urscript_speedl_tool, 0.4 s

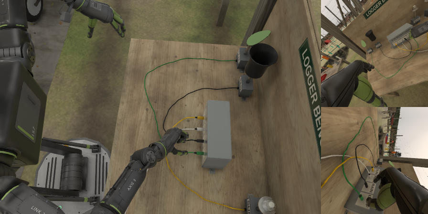R 103 960 328, 76 65 -5, 9 -3 100, 30, tips 15 16 124, 15 78 125, 6 44 73, -10 41 64, -22 40 58. L -191 728 665, 0 100 0, -100 0 -8, 96, tips 15 12 123, 21 -106 124, 4 -106 125, -13 -107 122, -28 -104 102. Base. Camera 1074, 1 89 45, 100 -1 0

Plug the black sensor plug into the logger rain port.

speedl(in_tool([0.011, -0.104, -0.127, 0.00, 0.00, 0.00]), a=5) # right
rq_move(175) # right
set_thumb([0.000, 0.000, 0.000]) # right
set_index([0.000, 0.000, 0.000]) # right
set_middle([0.000, 0.000, 0.000]) # right
set_ring([0.000, 0.000, 0.005]) # right
set_little([0.000, 0.000, 0.000]) # right
speedl(in_tool([0.001, 0.001, 0.000, 0.00, 0.00, 0.00]), a=5) # left
rq_move(0) # left
set_thumb([0.000, 0.000, 0.000]) # left
set_index([0.000, 0.000, 0.000]) # left
set_middle([0.000, 0.000, 0.000]) # left
set_ring([0.000, 0.000, 0.000]) # left
set_little([0.000, 0.000, 0.000]) # left
set_base([0.000, 0.000, 0.000])
